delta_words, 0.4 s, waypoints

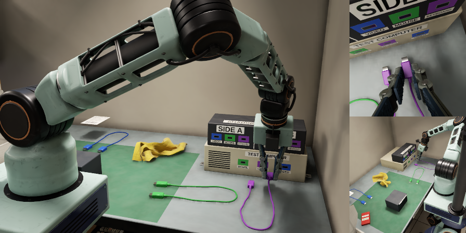R 270 407 857, 11 94 33, 95 0 -30, 17. Base. Camera 1282, 0 27 96, 100 1 0

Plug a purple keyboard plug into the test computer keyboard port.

R left 19 up 9 away 20 ccw 1 close 16 B500500500
